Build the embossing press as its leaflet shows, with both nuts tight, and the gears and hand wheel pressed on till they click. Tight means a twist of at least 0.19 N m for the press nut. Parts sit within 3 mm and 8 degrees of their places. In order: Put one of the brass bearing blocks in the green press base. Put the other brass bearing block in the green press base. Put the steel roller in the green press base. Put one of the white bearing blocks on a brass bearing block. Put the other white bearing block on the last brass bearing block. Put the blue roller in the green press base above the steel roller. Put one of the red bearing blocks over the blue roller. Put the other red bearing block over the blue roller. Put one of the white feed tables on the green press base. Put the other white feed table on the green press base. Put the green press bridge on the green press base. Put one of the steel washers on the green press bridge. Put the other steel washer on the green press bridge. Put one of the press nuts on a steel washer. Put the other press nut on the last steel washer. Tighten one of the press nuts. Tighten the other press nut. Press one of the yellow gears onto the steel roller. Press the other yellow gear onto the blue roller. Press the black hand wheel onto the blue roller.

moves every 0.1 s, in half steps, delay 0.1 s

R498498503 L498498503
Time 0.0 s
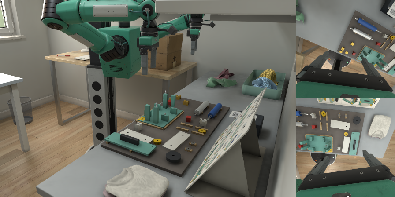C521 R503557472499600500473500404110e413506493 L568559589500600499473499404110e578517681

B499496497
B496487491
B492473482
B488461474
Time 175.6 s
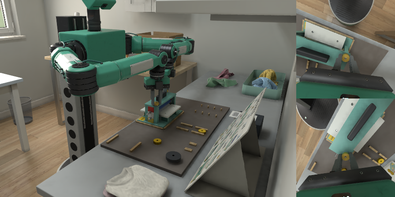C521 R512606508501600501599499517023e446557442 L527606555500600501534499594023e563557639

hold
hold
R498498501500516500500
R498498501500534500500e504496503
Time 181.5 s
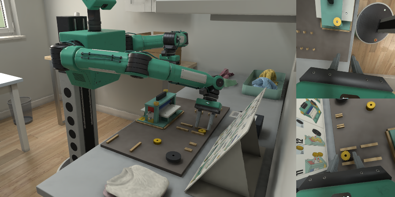C521 R565628488474586457414500551045e492556492 L533594582500600500418500558036e557550671

R497506495
R495508496
R496510500
R497510499
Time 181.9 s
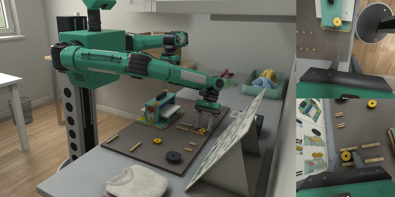C521 R565629488475587457414501551045e491556491 L533594582500600500418500558036e557550671

R497510499
R496510500
R496510500
R497510499
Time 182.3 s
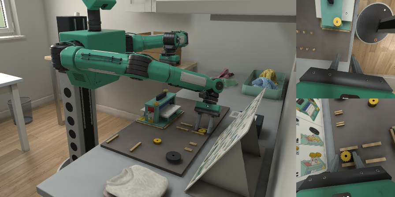C521 R565632488475587457414501551045e492558491 L533594582500600500418500558036e557550671

R497498499
hold
hold
hold
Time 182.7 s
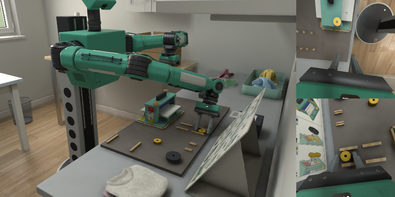C521 R565632488475587457414501551045e492558492 L533594582500600500418500558036e557550671

hold
hold
R497498499500500500460
R497498499500500500460
R496498500500500500460
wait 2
R497498499499500498468
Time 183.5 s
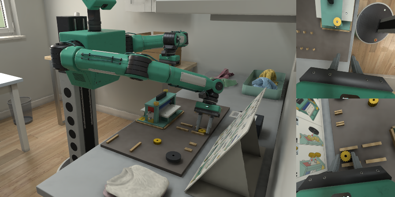C521 R565632488475587457414501551032e492558491 L533594582500600500418500558036e557550671

hold
hold
R497462499
R497424499
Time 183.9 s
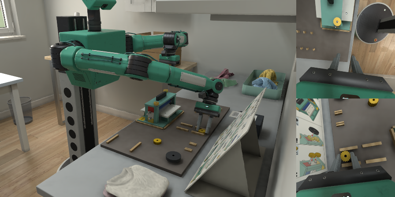C521 R565632488475587456414501551032e492558491 L533594582500600500418500558036e557550671

R496398500502500499500
R488400499505500497500
R462416501521502489500
R433434505538502478500
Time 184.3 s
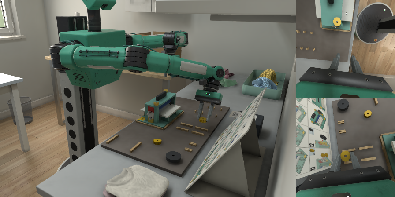C521 R564612488477588459414502551032e486544482 L533594582500600500418500558036e557550671

R409450506552500469500e382454349
R395460511560500464500
R387468516568502463500
R380476517572502461500
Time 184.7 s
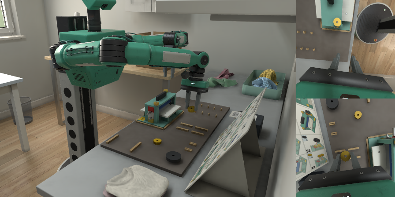C521 R548603490496599488414502551032e467537458 L532594582500600500418500558036e557550671

R378486516574500460500
R371496517575500457500e283588411
R370508515576500456500e279596443
R377526514573498458500e293592474
